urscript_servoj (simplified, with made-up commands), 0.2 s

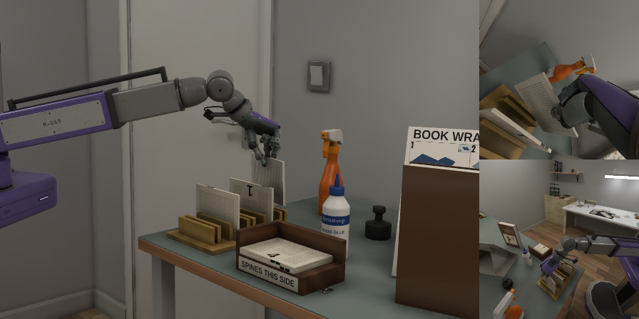R joints -19 103 138 13 -63 -51, 725 263 176, 30 -17 -94, 49 87 0, 1, tips 16 42 121, 22 60 122, 2 55 122, -7 29 64, -17 31 57. Torso joints 655. Base. Camera 1195 -1304 487, -32 93 -19, 94 33 1
servoj([-0.3231, 1.7925, 0.138, 0.2243, -1.1049, -0.8815])
rq_move(254)
set_thumb([0.016, 0.042, 0.121])
set_index([0.022, 0.060, 0.122])
set_middle([0.002, 0.055, 0.122])
set_ring([-0.007, 0.029, 0.064])
set_little([-0.017, 0.031, 0.057])
set_torso([0.655])
set_base([0.000, 0.000, 0.0000])

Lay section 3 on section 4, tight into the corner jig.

servoj([-0.3234, 1.8017, 0.139, 0.2230, -1.1137, -0.8788])
rq_move(255)
set_thumb([0.015, 0.064, 0.110])
set_index([0.022, 0.049, 0.119])
set_middle([0.005, 0.042, 0.116])
set_ring([-0.008, 0.029, 0.063])
set_little([-0.017, 0.031, 0.058])
set_base([0.000, 0.000, 0.0003])
